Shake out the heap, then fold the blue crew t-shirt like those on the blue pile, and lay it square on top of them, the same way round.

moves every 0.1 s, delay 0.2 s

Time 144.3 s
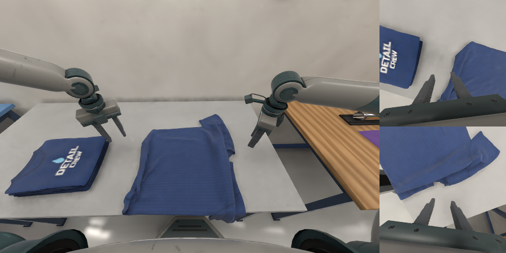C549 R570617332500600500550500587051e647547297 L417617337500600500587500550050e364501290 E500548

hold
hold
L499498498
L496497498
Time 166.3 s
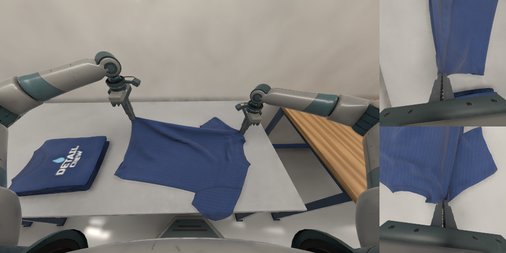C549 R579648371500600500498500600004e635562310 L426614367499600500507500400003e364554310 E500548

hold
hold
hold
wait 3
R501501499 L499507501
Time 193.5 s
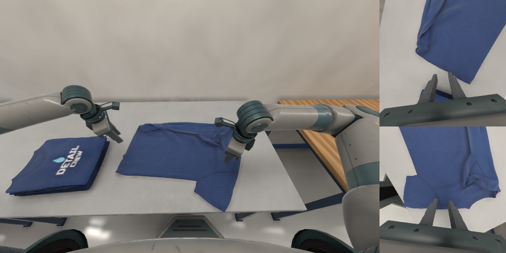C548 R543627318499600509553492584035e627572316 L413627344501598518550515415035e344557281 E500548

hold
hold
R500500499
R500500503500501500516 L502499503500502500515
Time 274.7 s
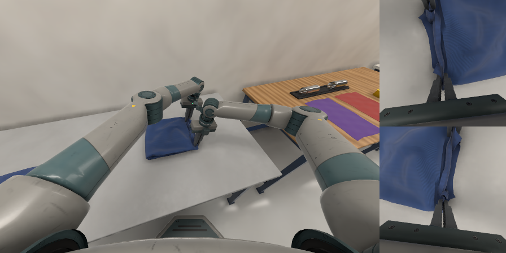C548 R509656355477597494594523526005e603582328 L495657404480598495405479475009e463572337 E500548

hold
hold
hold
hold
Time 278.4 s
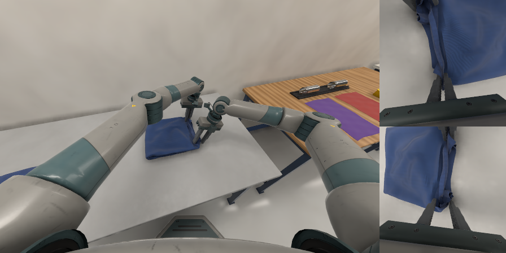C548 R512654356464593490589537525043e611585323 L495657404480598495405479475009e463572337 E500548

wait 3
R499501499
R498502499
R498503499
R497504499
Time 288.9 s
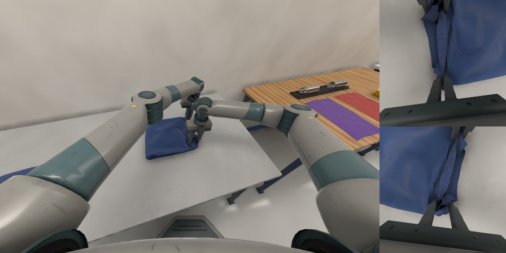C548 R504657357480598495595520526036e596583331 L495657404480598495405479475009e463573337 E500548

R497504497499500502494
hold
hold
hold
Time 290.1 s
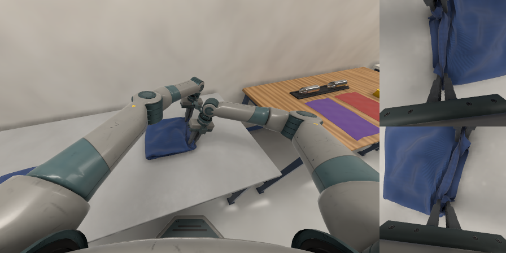C548 R502656356467594491591534525015e601587327 L495657404480598495405479475009e463573337 E500548

R495505497498500507500
R496504497498500507496
hold
hold
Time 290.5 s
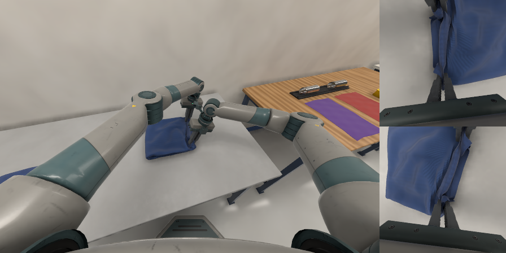C548 R501656356462592490589539524007e603588326 L495657404480598495405479475009e463573337 E500548

hold
R498505498499500500497
hold
hold
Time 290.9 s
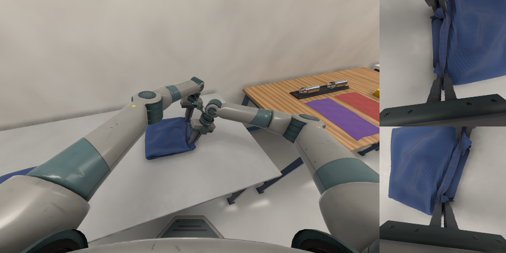C548 R501656356460591489588541524006e603589325 L495657404480598495405479475009e463573337 E500548

hold
R498500498500500499500 L498498498
R497495497 L497492498500499500500
R496487497501500498500 L496484498
R496479498501500498504 L495478497499499501500
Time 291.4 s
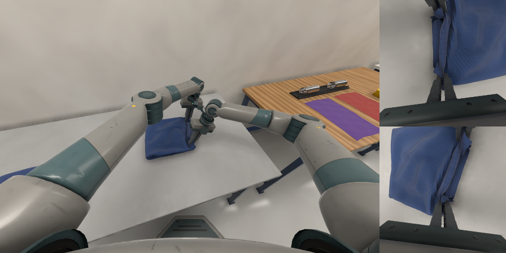C548 R501656356460591489588541524006e603589326 L495656404480598495405479475008e462572337 E500548

R496473498501500497500 L495473497499500502504
R496472497 L496471497
R497476497500500498500 L497474497
R498482498 L497481497499499501500
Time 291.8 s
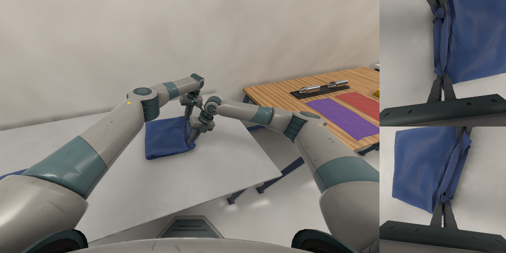C549 R500650355463592490589539524006e602584327 L494650403479597494406478474007e459568338 E500548

R498489499 L497488498
Re497494503
hold
hold
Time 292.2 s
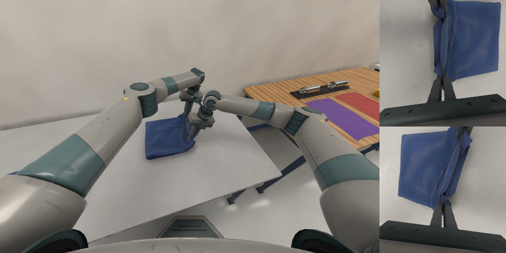C549 R500645355464593490589538524006e602582328 L493644403478597493406477474007e459565338 E500548

hold
hold
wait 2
L499499498
hold
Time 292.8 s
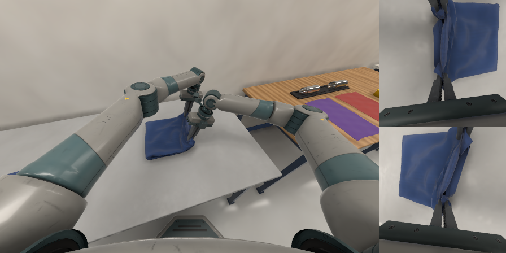C549 R500645355464593490589538524006e602581328 L493644403477597493406476474007e459566338 E500548

hold
R499498499
R499495499e498496501 L499495498e507497499
R499488499e498489501 L499488498e507490499
R499478499e498481501 L499478499e507481499
R500469498e498475501 L499469498e505475499
R500467498e498472501 L499467498e505472499
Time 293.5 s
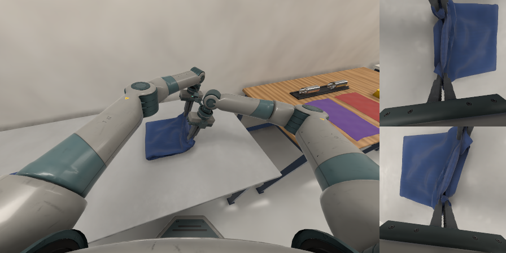C549 R499644355464593490589538524006e602581328 L493644403477597493406476474007e459565338 E500548

R500469499e498472501 L499468498e505473499
R499472499e498474501 L499471498e506475499
R499475500e497476501 L499474498e506478499
R499475499e497477501 L499475498e506478498
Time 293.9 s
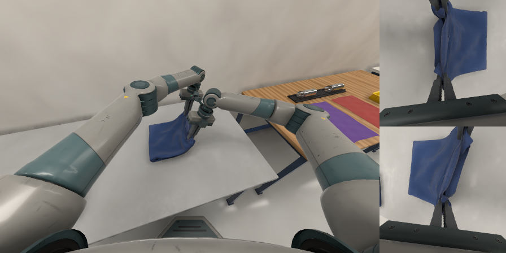C549 R500642355464593490589538524006e602580329 L493642403477597493406476474007e459564339 E500548

R500476499e498477500 L499476498e506479498
R500475499e498477500 L498475498e506478498
R500474499e498476500 L499474498e506477498
R499477499e497477500 L499477498e507478498
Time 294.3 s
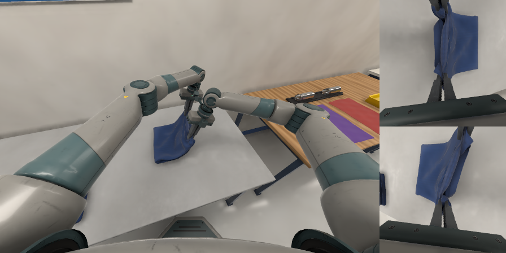C549 R500643355464593490589538524006e602580328 L493642403478597493406476474007e459564338 E500548

R499484499e497482500 L499484498e508484498
Re497490500 Le509492497
hold
hold
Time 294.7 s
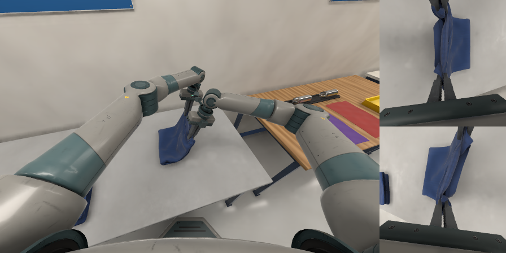C549 R500644355464593490589538524006e602580328 L493644403478597493406477474007e460565338 E500548

hold
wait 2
R497493498501500498500 L495492496501500500500
R494487497501500497500 L491485495501500499500
R491479496502500495500 L486476493501501498500
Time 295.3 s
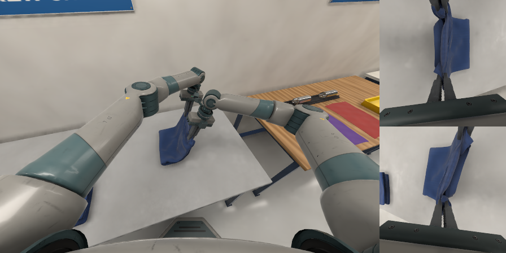C549 R500644355464593490589538524006e602580328 L493644403477597493406476474007e459565338 E500548

R490473495502500493500 L483469492501501496500
R491468494503499492500 L483464491501500495500
R493466494503499492500 L485462490501500495500
R496465494502499492500 L490460490501500495500
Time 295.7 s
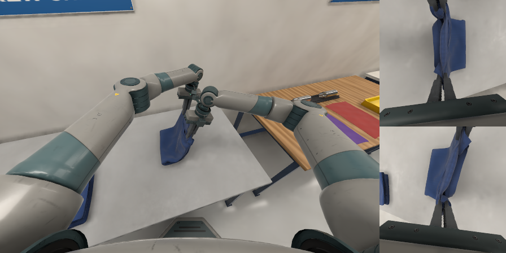C549 R497638354469595491591532525006e597575331 L490637401479598495406479474007e446560340 E500548

R499464494502500492500 L494460490501500495500
R502463495502500491500 L498459492501500495500e480479500
R505462494503500491500e488478507 L501459493501500494500e484479499
R509462495503499491500e491466506 L505459493501500494500e488479498
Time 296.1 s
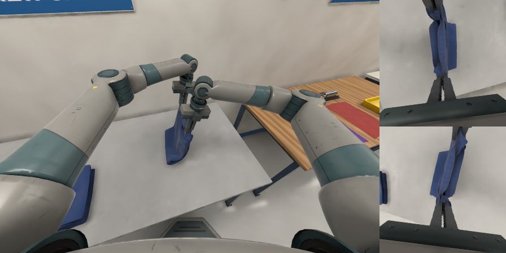C549 R496627352477597494594524526006e593566335 L487625399485599497405485474007e435553341 E500548

R512463494502499491500e492466505 L508459492502499493500
R516463495502499491500 L511459492502499493500
R520464493502499491500 L513460491502499493500
R524466492503499491500 L517463490502499493500
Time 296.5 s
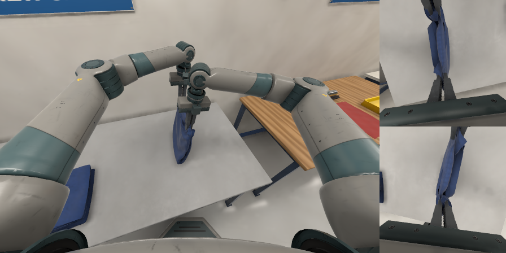C549 R499615351487599497595513527006e591555337 L488612397492600499404492473007e430546340 E500548

R529469492503499491500 L519467489502499493500
R532473491502498491500 L523472488502498493500
R534476491502498492500 L526475489502498493500
R536478492502498493500 L530478489501498494500e513491501
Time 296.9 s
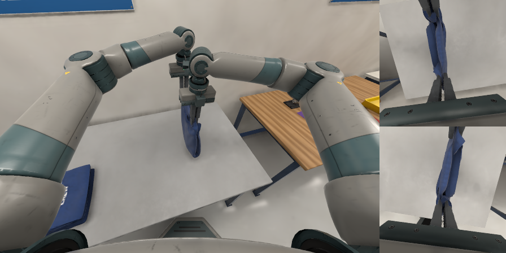C549 R507605349496600500596503529006e593546336 L494600394499600501404500472007e428542340 E500548

R538480492502499494500 L532480490501499495500e517492501
R539482493502499494500 L535482490501499495500e520491501
R540484493501499494500e526481487 L536484491502499495500
R539486493501498494500e526476485 L537485492502499495500
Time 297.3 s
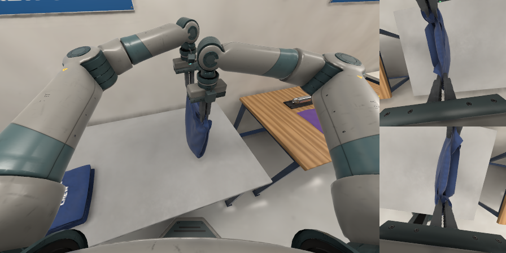C549 R519599347504600502595496530006e600541333 L503594392506600502405506470007e432539340 E500548

R539486494501499495500e528477483 L537486493502498495500
R539487493501499495500 L538488493501499495500
R540488494501499495500 L538489493501498496500
R541489494501499495500e528483480 L540490493502499496500
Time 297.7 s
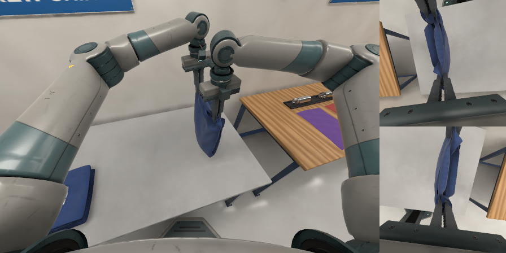C549 R531595345509600504594490532006e609534327 L515590389510599504406511469007e439537340 E500548

R541491495502499495500e529481478 L540491493502499496500
R541491494502499496500e529485477 L540492494502499496500
R540492494501499496500e529493478 L540493493502499496500
R540493494501499496500 L540494494502499496500
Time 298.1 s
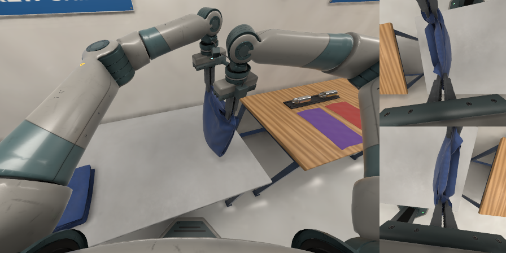C549 R544591344514599505593485533006e618529320 L528587388514599506406515468007e448536339 E500548

R540494495501499496500 L540495495501499496500
R540495495501499496500 L540495495501499496500
R540496495501499496500e526497476 L540495495501499497500
R540496496501499496500e525492474 L541496495502499497500
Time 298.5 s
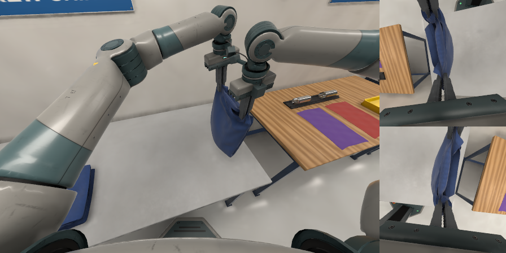C549 R558589343517598507592481533006e628528313 L541585387518598507407519467007e458536338 E500548

R539496496501499496500e524493474 L539497495502499497500
R533497496501499496500e521497478 L533498495502499497500
R525498496 L525498496
R514498497 L514498497
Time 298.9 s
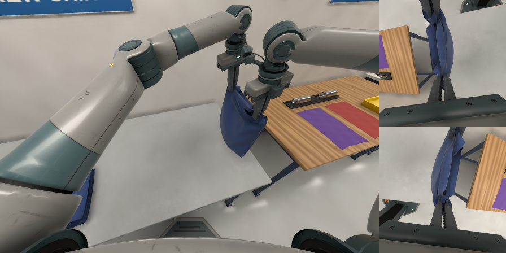C549 R571589342521597508591478534006e636526305 L554585385521597508408522467007e469536336 E500548

hold
hold
R499499499 L499499498500500499500
hold
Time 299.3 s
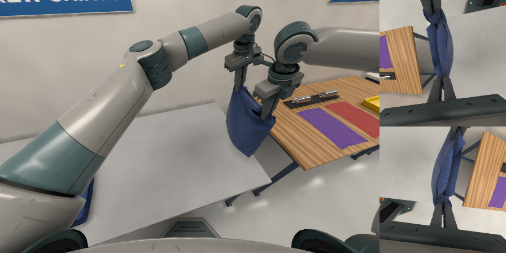C549 R576589341523597508591476535006e638526302 L559585385522597509409524466007e473536335 E500548

L499499498
R499499499501500500500
hold
L498498499
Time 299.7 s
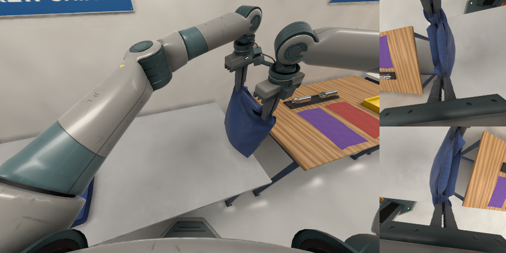C549 R576589341523597508591476535006e638527302 L559585385522597509409524466007e473536335 E500548

hold
R499498498
R499498498
hold
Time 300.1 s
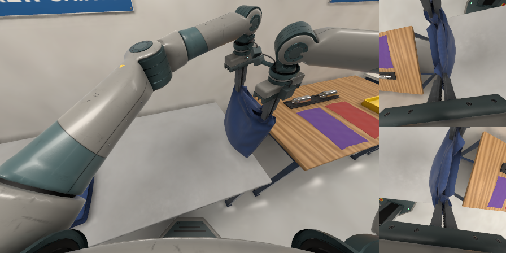C549 R576589341523597509591476534006e638527302 L559585385522597509409524466007e473536334 E500548

hold
hold
hold
hold
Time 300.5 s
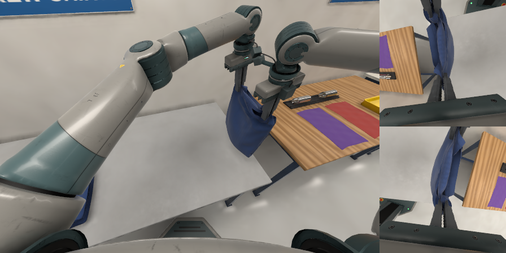C549 R576589341523597509591476534006e638527302 L559585385522597509409524466007e473536334 E500548

hold
hold
hold
hold
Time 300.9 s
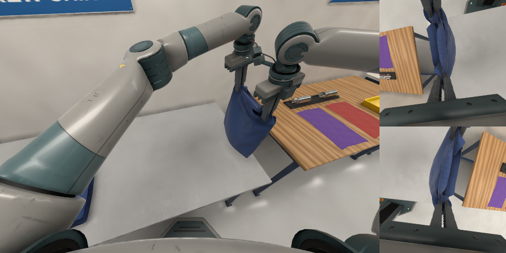C549 R576589341523597509591476534006e638527302 L559585385522597509409524466007e473536334 E500548

hold
hold
hold
hold
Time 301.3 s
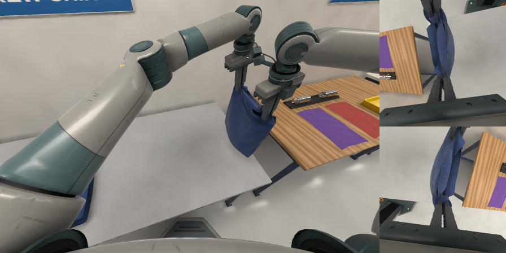C549 R576589341523597509591476534006e638527302 L559585385522597509409524466007e473536334 E500548

B500501500
B498504500
B496510500
B494516500
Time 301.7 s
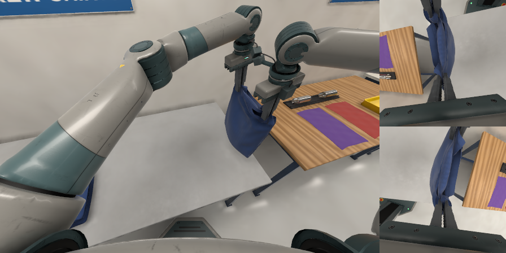C549 R576589341523597509591476534006e638527302 L559585385522597509409524466007e472536334 E500548

B493523500
B491528500
L497498499 B489534500
B486538500
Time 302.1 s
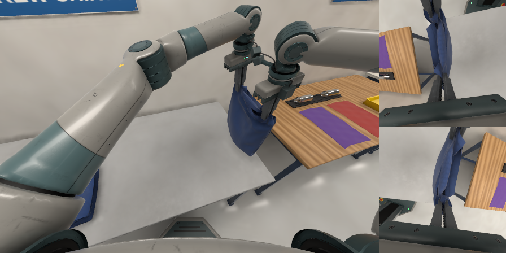C549 R575589341523597509591476534006e637526302 L559585385522597509409524466007e471536335 E500548

B485543500
B483548500
B482553500
B480557500
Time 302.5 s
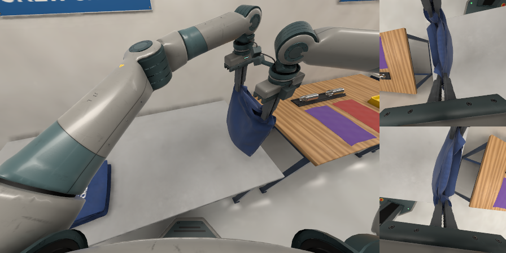C549 R576589341523597509591476534006e637526302 L559585385522597509409524466007e472535334 E500548

B479560500
B478563500
B477566500
B477569500
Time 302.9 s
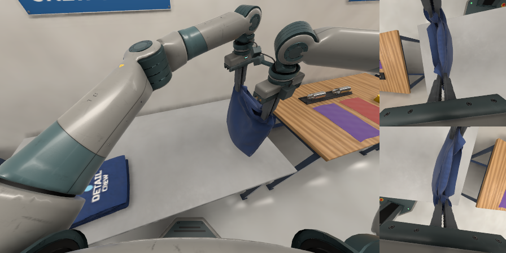C549 R576589341523597509591476534006e638526302 L559585385522597509409524466007e473536334 E500548

B476571500
B475572500
B474573500
B475573500
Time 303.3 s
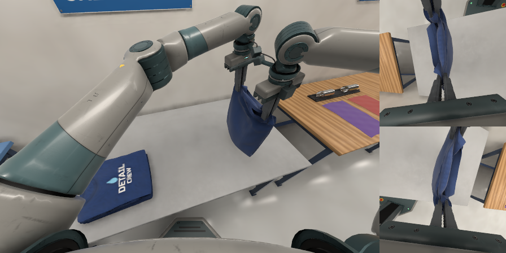C549 R576589341523597509591476534006e638527302 L559585385522597509409524466007e473536334 E500548

B475574500
B475573500
B475572500
B475571500
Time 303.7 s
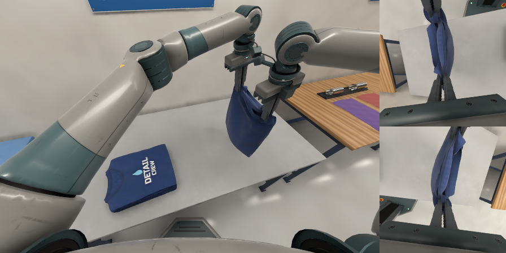C549 R576589341523597509591476534006e638527302 L559585385522597509409524466007e473536334 E500548

B476569500
B477567499
B478564500
B479561500
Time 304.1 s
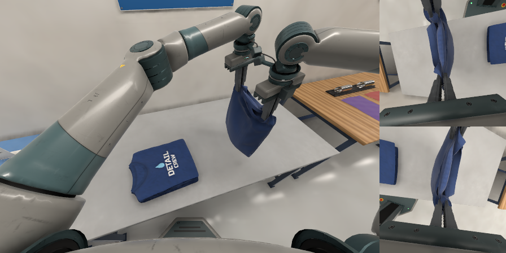C548 R576589341523597509591475534006e642527304 L560584385523597509409524466007e477536336 E500548

B480556500
B482553500
B483549500
B485544500
